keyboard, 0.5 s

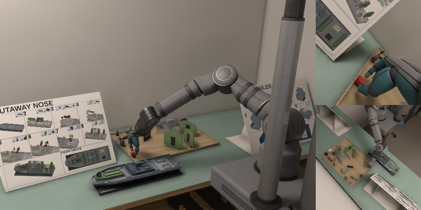R -86 673 1286, 0 100 1, -53 -1 85, 13, tips 13 21 105, 13 57 106, 6 37 62. Base. Camera 710, 1 34 94, 100 -2 0

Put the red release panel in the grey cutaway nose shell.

> f5 x13 thumb 0 10 0 index 1 -12 0
